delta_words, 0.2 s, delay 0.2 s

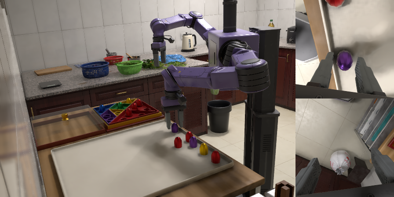R 50 302 1611, 0 100 0, -42 0 -91, 94. L 76 464 1054, 0 100 -1, -99 0 -15, 42. Base. Camera 502, -2 31 95, 100 8 0

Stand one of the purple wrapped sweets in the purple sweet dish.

R right 0 L left 3 up 5 away 2 close 17 B500500500
